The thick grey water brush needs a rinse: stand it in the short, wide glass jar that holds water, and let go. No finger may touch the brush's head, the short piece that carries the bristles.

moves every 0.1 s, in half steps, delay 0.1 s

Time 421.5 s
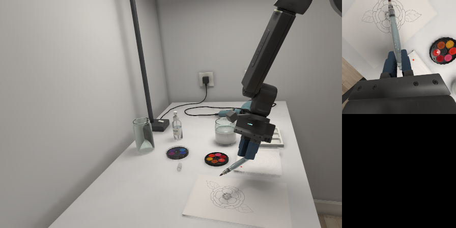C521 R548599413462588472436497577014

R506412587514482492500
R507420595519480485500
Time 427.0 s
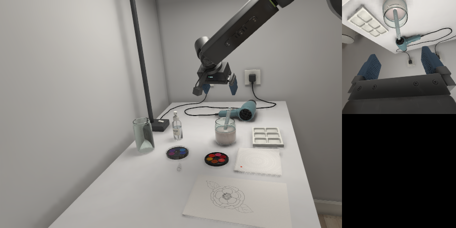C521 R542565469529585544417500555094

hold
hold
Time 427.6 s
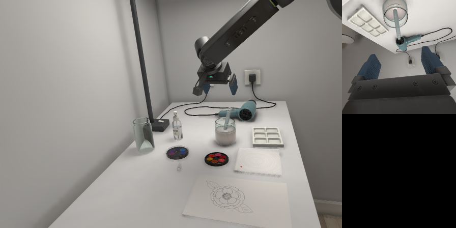C521 R542566470530585544417500555094

hold
hold
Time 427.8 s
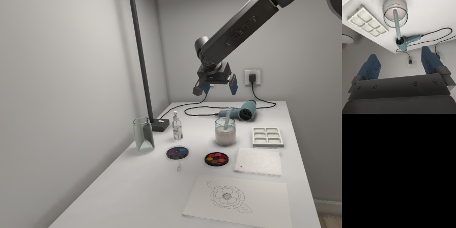C521 R542566470530585544417500555094

done
